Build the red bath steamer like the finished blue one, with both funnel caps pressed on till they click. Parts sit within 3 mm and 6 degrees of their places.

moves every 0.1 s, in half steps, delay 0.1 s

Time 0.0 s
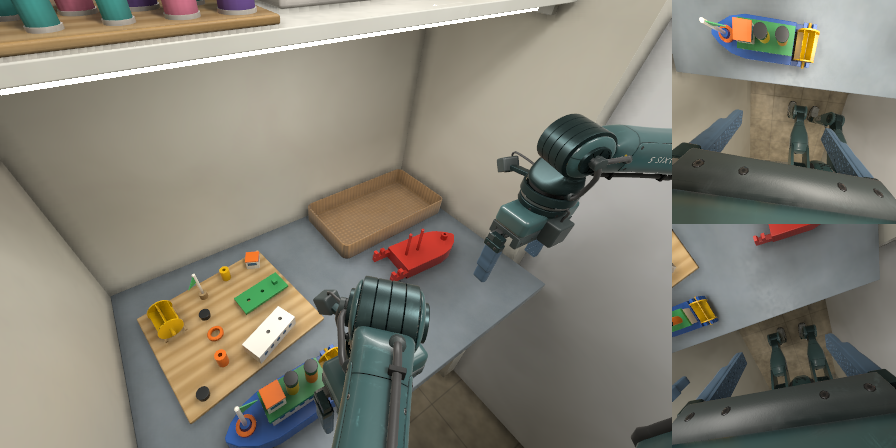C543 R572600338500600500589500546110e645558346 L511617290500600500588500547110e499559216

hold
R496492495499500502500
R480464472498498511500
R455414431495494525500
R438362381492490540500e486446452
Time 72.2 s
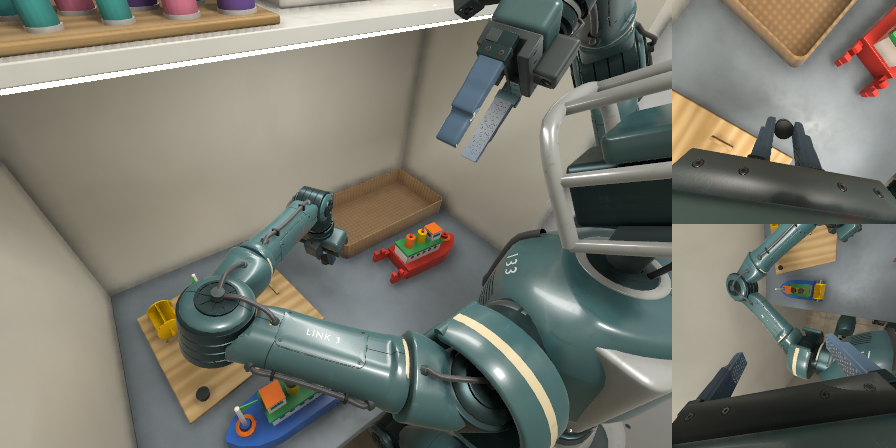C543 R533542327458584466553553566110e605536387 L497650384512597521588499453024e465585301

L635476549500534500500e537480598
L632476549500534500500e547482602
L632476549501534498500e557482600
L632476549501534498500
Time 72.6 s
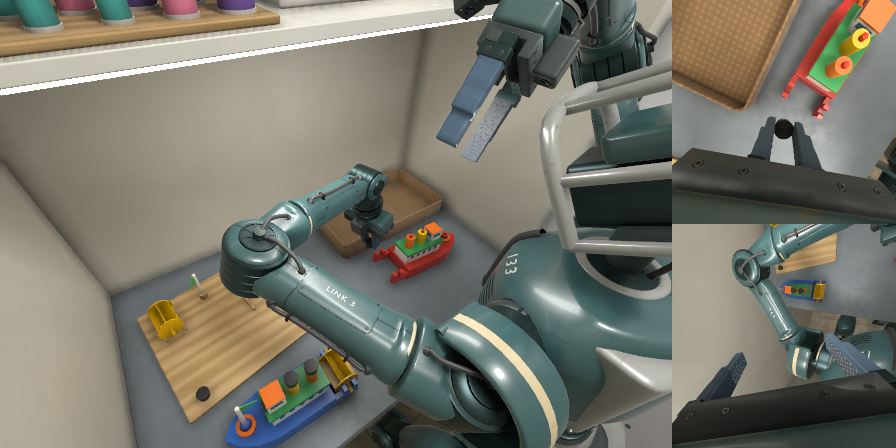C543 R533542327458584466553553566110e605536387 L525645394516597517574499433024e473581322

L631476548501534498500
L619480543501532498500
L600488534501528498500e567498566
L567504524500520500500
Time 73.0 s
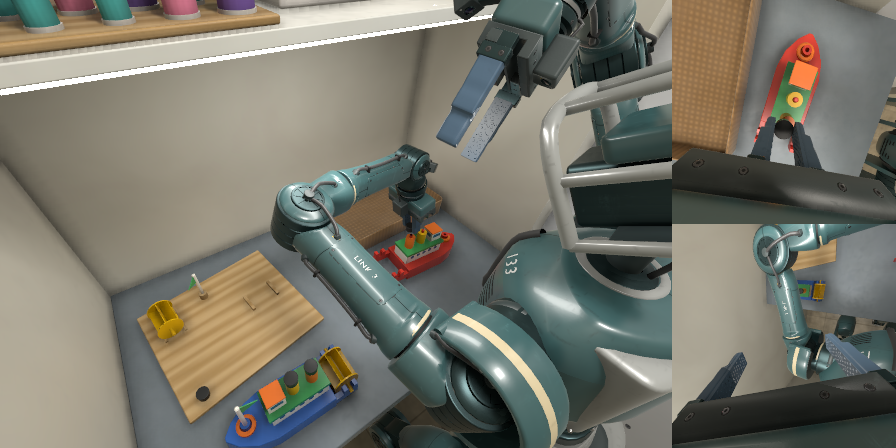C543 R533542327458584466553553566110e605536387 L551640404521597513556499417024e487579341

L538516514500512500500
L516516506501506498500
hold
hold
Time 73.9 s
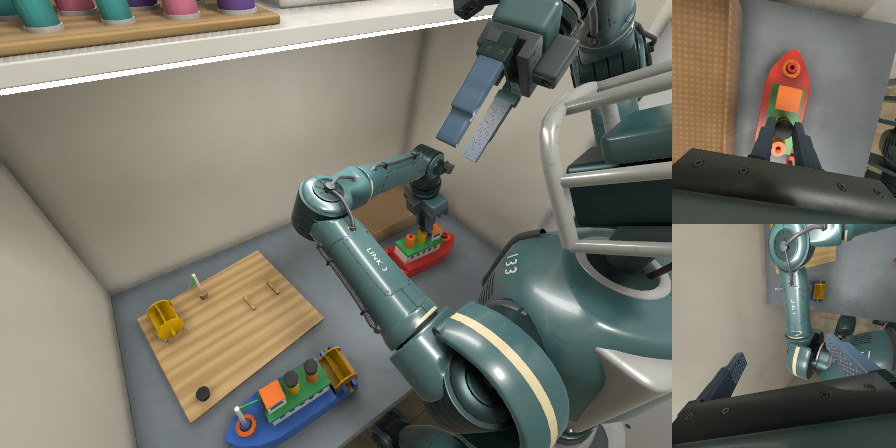C543 R533542327458584466553553566110e605536387 L558643407521597511549499413024e494581348

hold
hold
hold
L500508500
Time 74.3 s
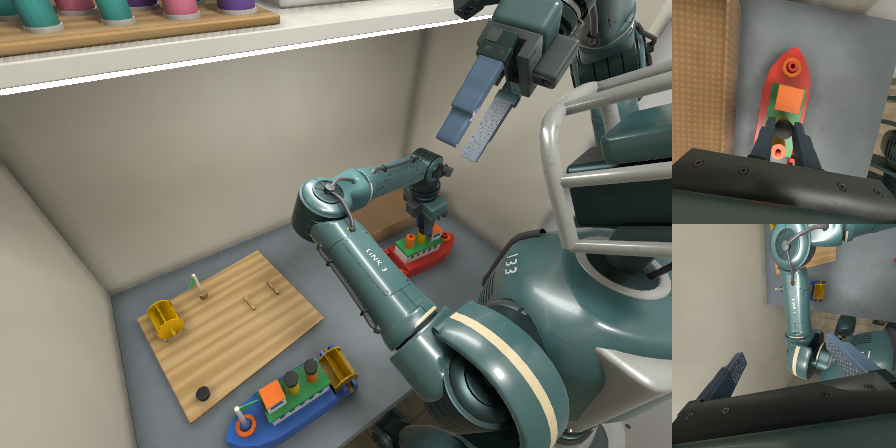C543 R533542327458584466553553566110e605536387 L558645407521597511549499413024e494582349

L500518500
L500526500
L498532499
L498534499499500502500
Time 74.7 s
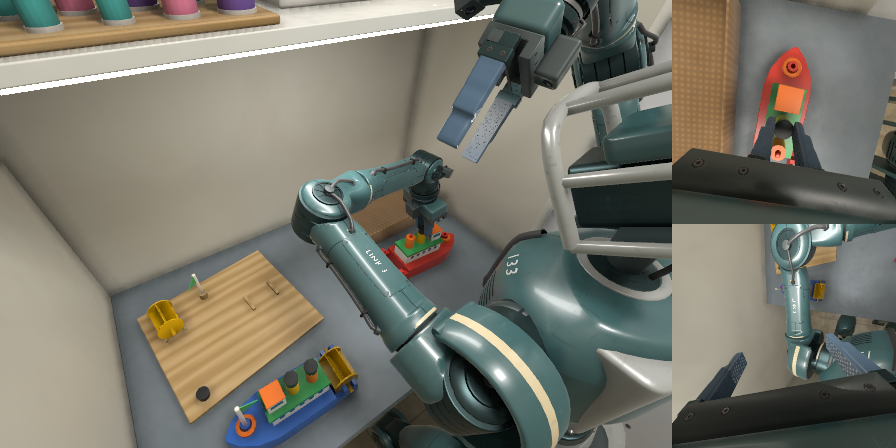C543 R533542327458584466553553566110e605536387 L558646407522597512549500413024e494583349

L498530499
L498516499
L498504499
L498494499
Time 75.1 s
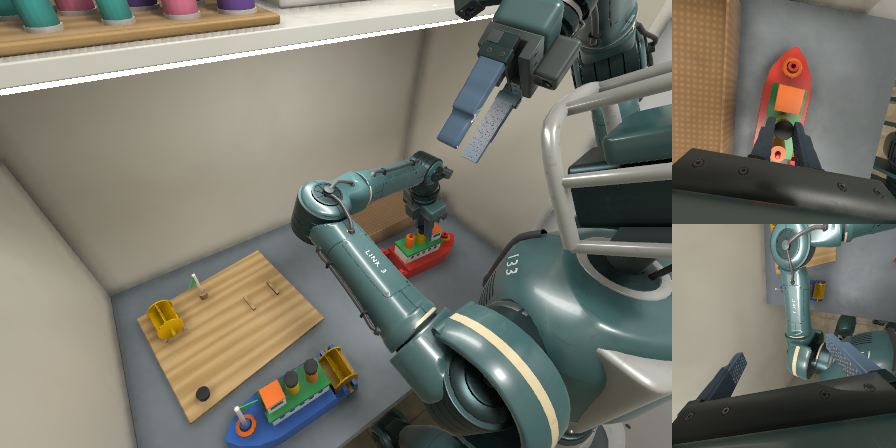C543 R533542327458584466553553566110e605536387 L558647407521597512549500413024e494583349

L500488500
L500488500
hold
hold
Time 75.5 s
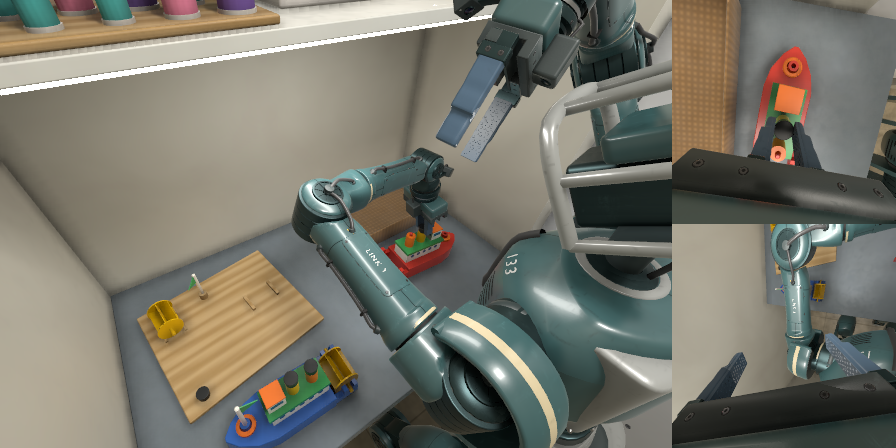C543 R533542327458584466553553566110e605536387 L558645407521597511549500413024e494582349

hold
L500504500
L500512500e502500501
hold
hold
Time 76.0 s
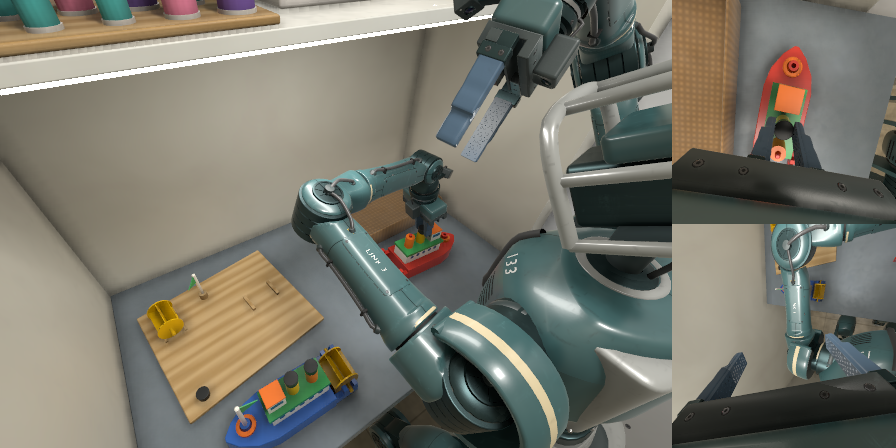C543 R533542327458584466553553566110e605536387 L558647407521597512549500413024e494583349

L500502500
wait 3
L500502500500500500516
hold
hold
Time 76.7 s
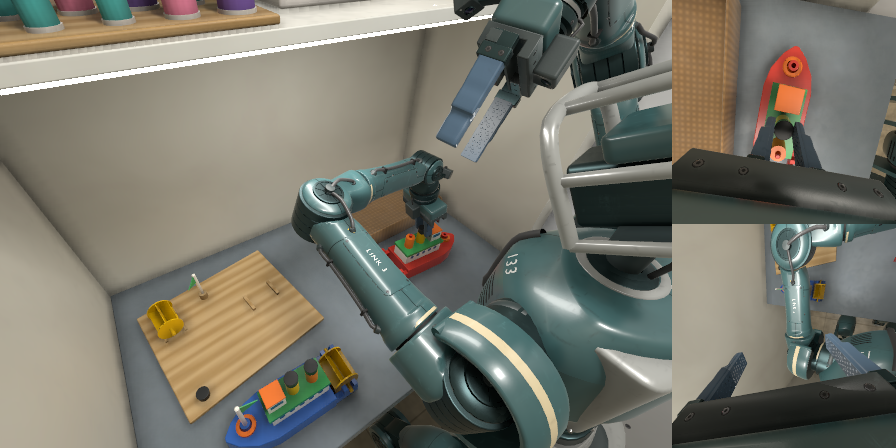C543 R533542327458584466553553566110e605536387 L558647407521597512549500413029e494582349

hold
L498486499
L497462497498498499500
L478450483494488498500
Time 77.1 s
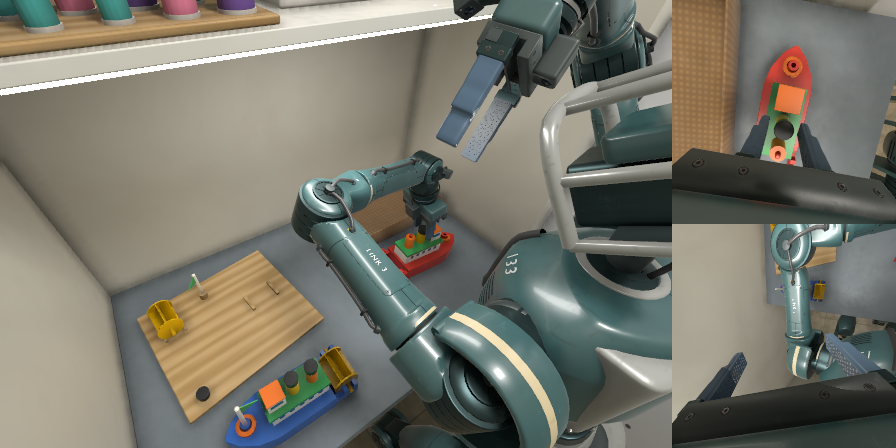C543 R533542327458584466553553566110e605536387 L558646407521597512549500413040e494582349

L446458458487470497500e458472453
L416480435481458494500e436480431
L400502420481458494500e422498413
L391516415483460496500e422508403
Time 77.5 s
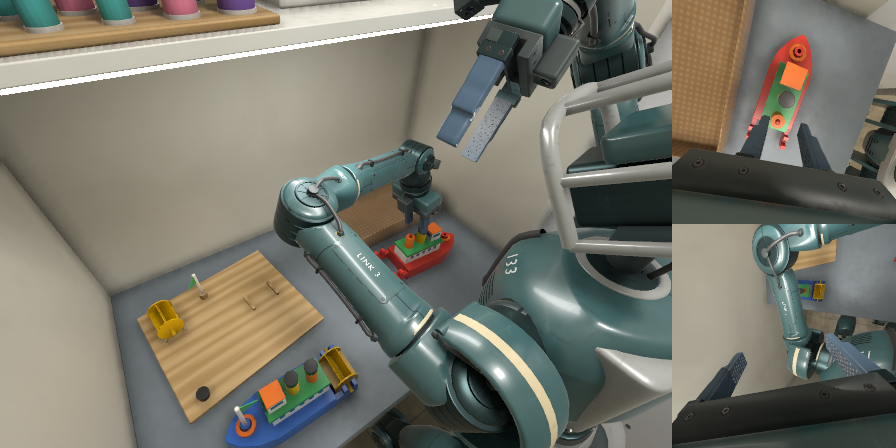C543 R533542327458584466553553566110e605536387 L548638399522597508564492423040e486577340

L389520414481462497500e430510397
L388520413480464499500e440510392
L388522413482464500500e450514390
L388522413480464501500e458518389
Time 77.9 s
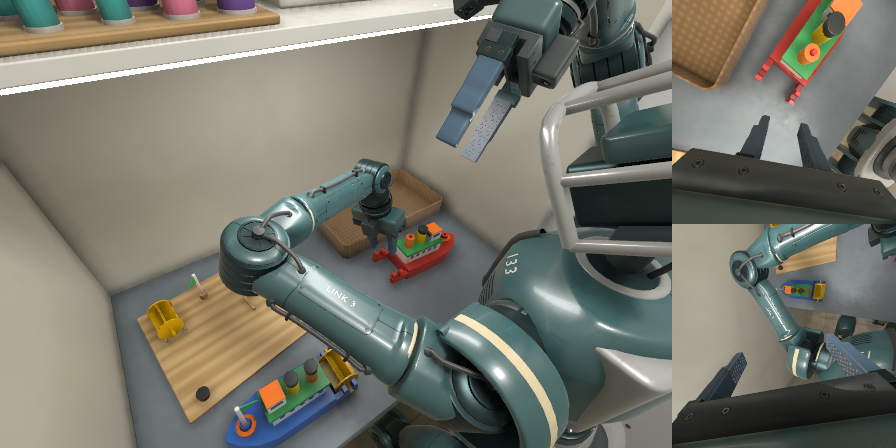C543 R533542327458584466553553566110e605536387 L526641381523597502582482445040e471579319

L388520413480464501500e470518394
L388520413479464503500e479520397
L388520413478466504500e486522403
L386520412478466504500e494522410
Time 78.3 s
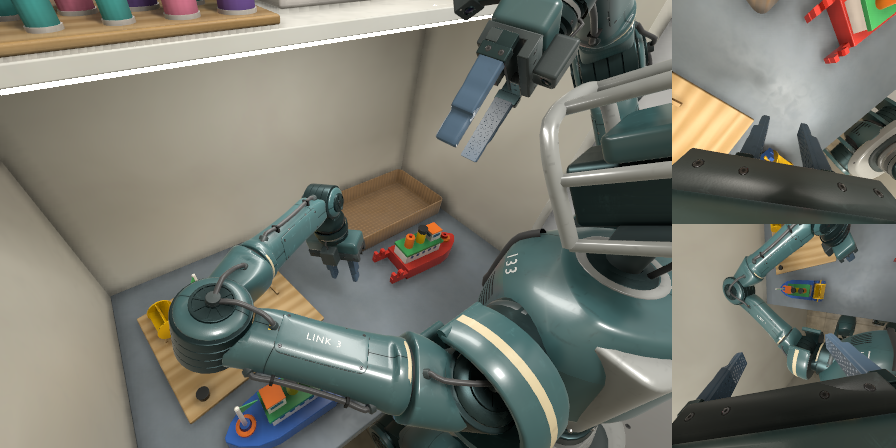C543 R533542327458584466553553566110e605536387 L503646363524597495593476471040e465583296

L385520413476466506500e498520416
L385520413477466509500e504518429
L385520413477466509500
L385520410477468509500
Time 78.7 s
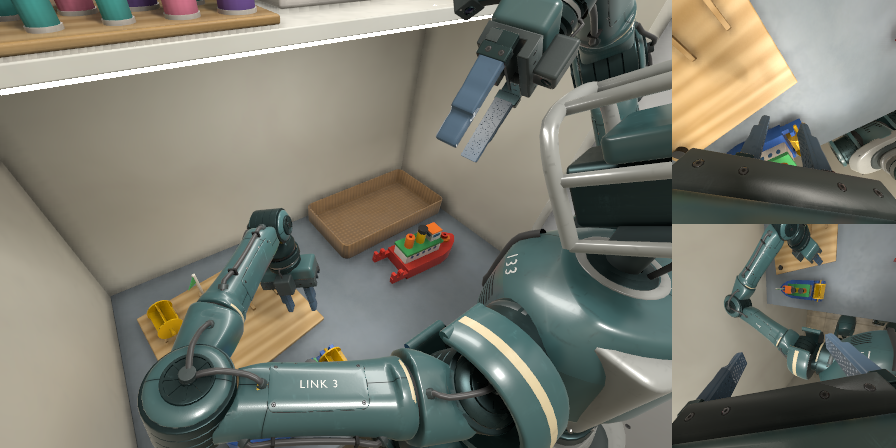C543 R533542327458584466553553566110e605536387 L480650344523596486597476498040e464588278

L385520410475468510500
L385520410474468512500
L385518413474468512500e503506484
L392518417474470512500e501502496
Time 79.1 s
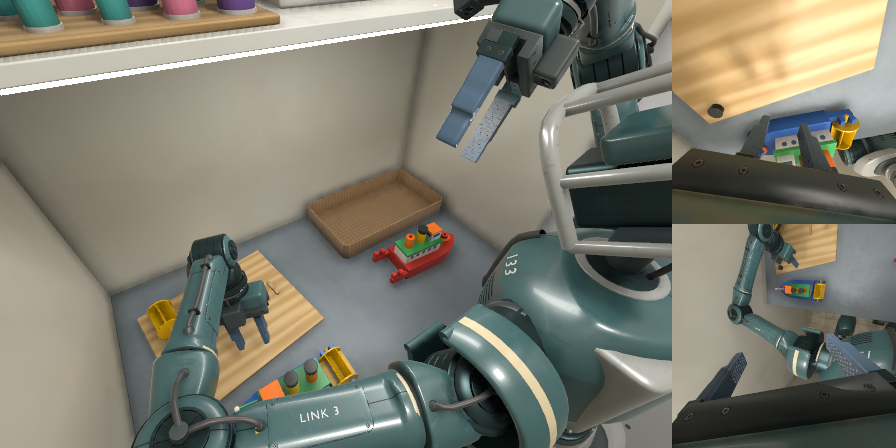C543 R533542327458584466553553566110e605536387 L457654326522594475595484525040e465592269

L404518427475472513500e499502504
L427522444480480511500e495504514
L455526466485486508500
L476524485
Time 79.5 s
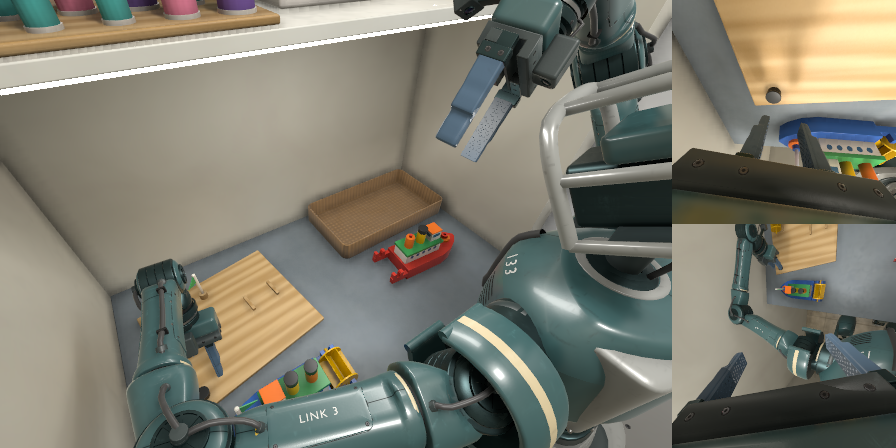C543 R533542327458584466553553566110e605536387 L438658310522591464589496545040e465593269

L491514495496498505500
hold
hold
hold
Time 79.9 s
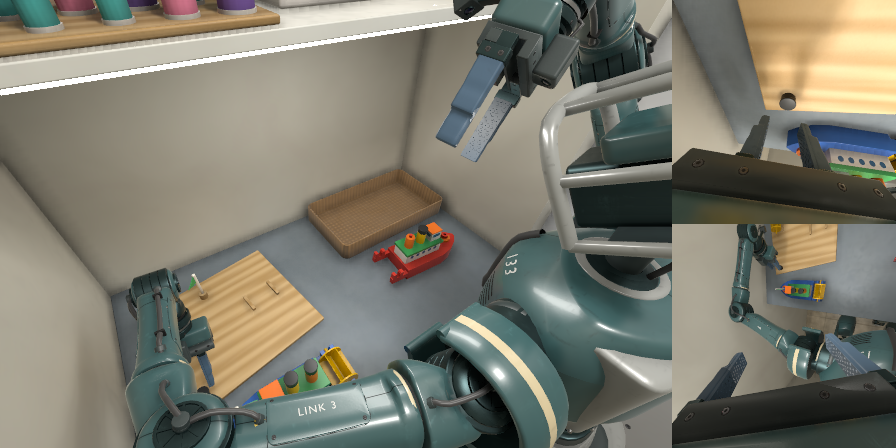C543 R533542327458584466553553566110e605536387 L435661308521590462588500548040e465593270

L499514502501500498500
L499530502
L500542500
L500542500
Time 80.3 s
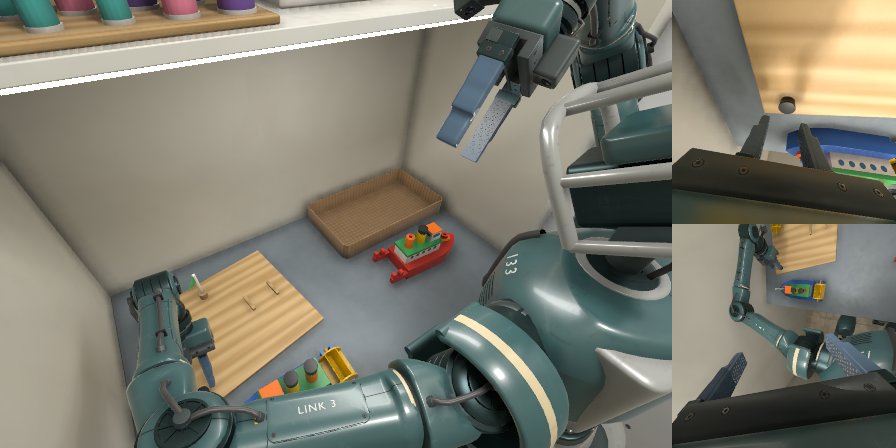C543 R533542327458584466553553566110e605536387 L435664309522590462588499548040e465594271

L500534500
L500522500
L500510500
L500504500
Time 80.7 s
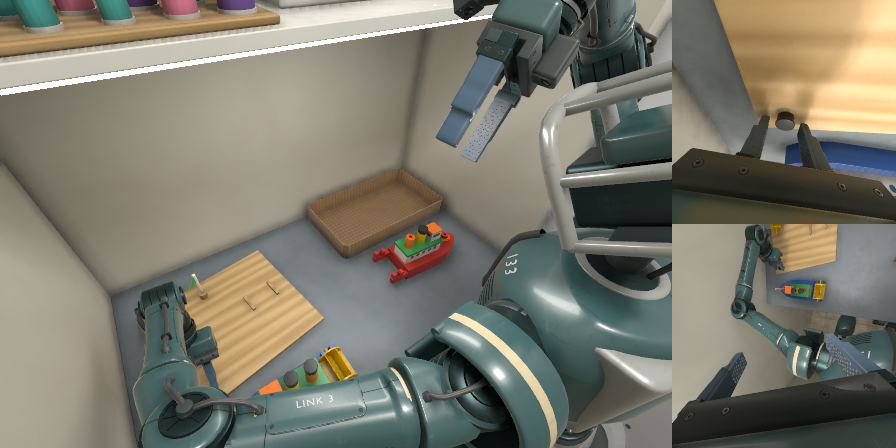C543 R533542327458584466553553566110e605536387 L435671308522590462588499548040e464596273

hold
hold
L500500500500500500493
hold
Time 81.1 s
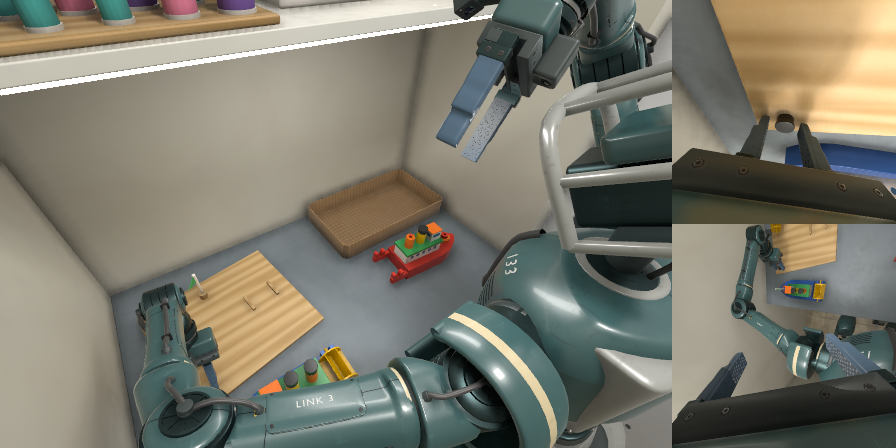C543 R533542327458584466553553566110e605536387 L435672309521590462588499548040e464596273

L500500500500500500493
L500500500500500500493
L500500500500500500493
L500500500500500500493
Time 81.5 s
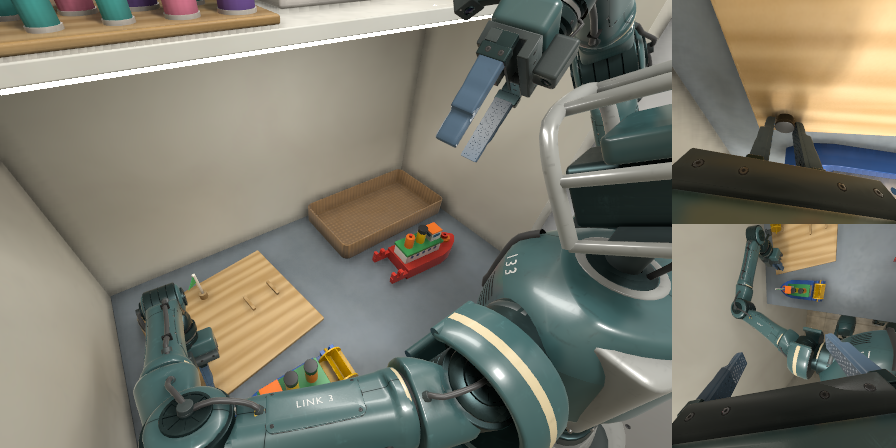C543 R533542327458584466553553566110e605536387 L435672309521590462588499548025e464596273

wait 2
L502496501500502500493
L509480508500508500500
L524464518500518500500
L552462540501530498500e500482503
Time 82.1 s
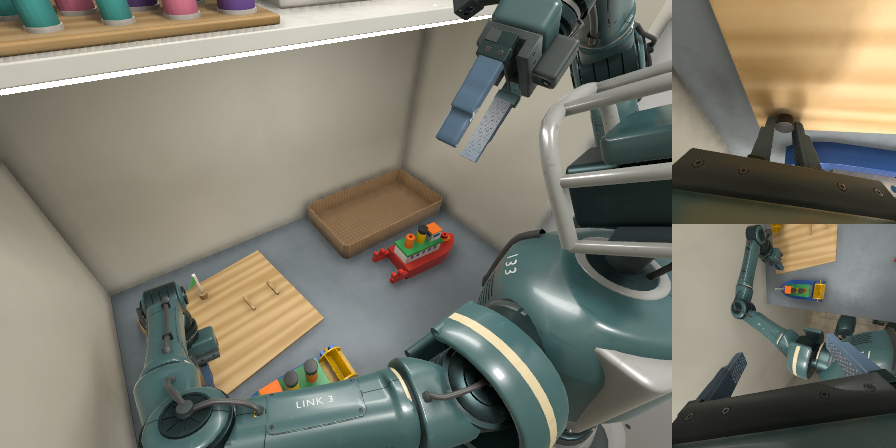C543 R533542327458584466553553566110e605536387 L436670309521590461589499546024e464596272

L579468561498540499500e498478517
L597472577498546499500e495476536
L604472582500550500500e494480553
L608472583501550498500e496474565
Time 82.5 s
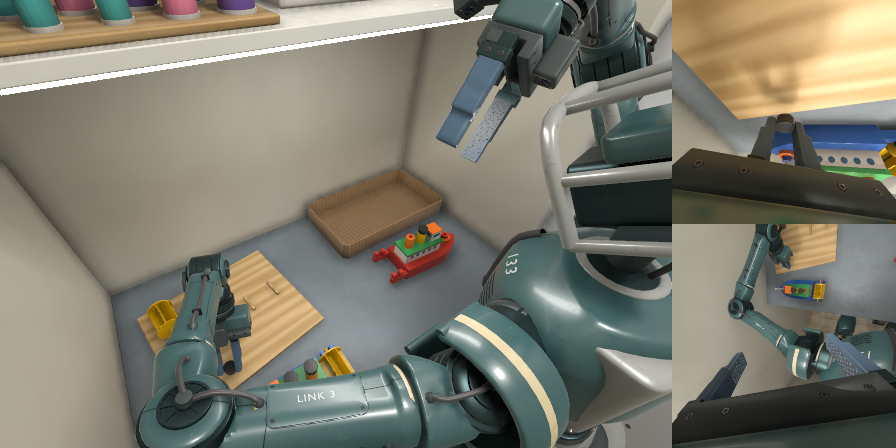C543 R533542327458584466553553566110e605536387 L450663321510590457598499521024e464592275

L609474585501550498500
L610474587501550498500
L610474587500550497500
L610472587500548497500e522470618
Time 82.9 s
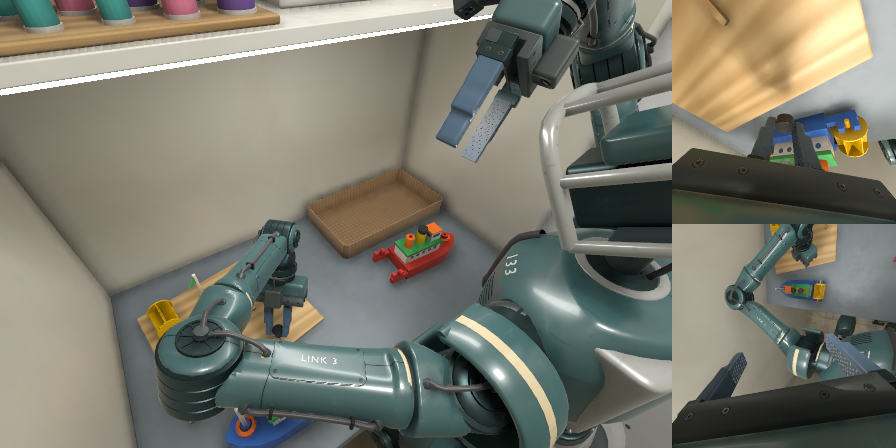C543 R533542327458584466553553566110e605536387 L472657338493590457599500484024e464586292

L608472589501548498500e534470622
L610472590503550500500e544472620
L610474587501550498500e557482621
L608474589500550500500e566484616
